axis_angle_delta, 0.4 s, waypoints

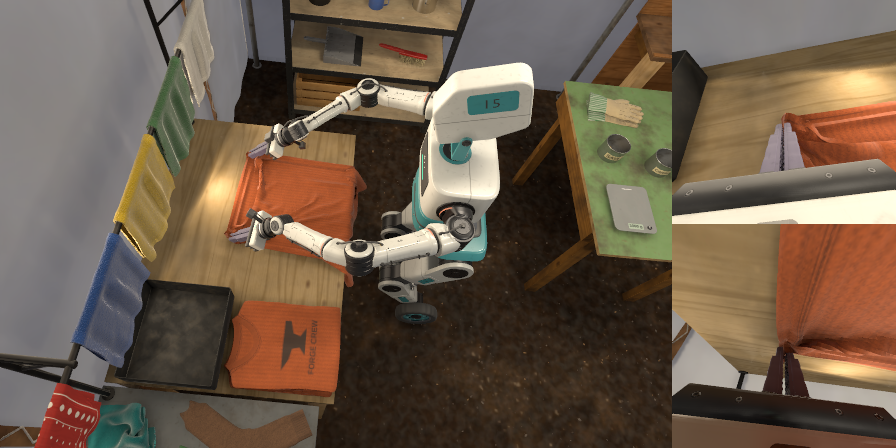R 768 -167 824, 72 -1 -70, 2 100 0, 5. L 771 209 831, 72 -6 -69, -7 -100 1, 3. Base. Camera 427 866 2304, -1 -46 -89, -99 -9 6

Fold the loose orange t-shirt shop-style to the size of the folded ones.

right position: -0.2 0.0 0.3; rotation: -0.28 -0.03 0.96 0.1; gripper: 2.0
left position: 0.0 0.0 -0.1; rotation: 0.23 0.53 0.82 0.1; gripper: 0.0
base: 0.0 0.0 0.0
